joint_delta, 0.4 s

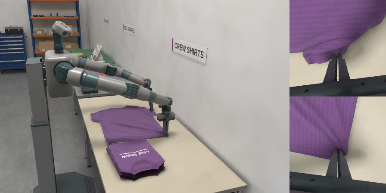R joints 77 24 -108 47 -83 65 -67, 763 -298 816, 0 0 -100, 100 0 0, 4. L joints 74 13 -98 40 -98 60 -149, 831 182 822, 21 0 -98, 0 100 0, 6. Torso joints 798. Base. Camera 14 -1979 1750, 31 89 -33, 95 -32 1

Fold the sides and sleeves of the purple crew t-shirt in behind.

R498499500496501499497503 L501501490507460440530495 B500500500
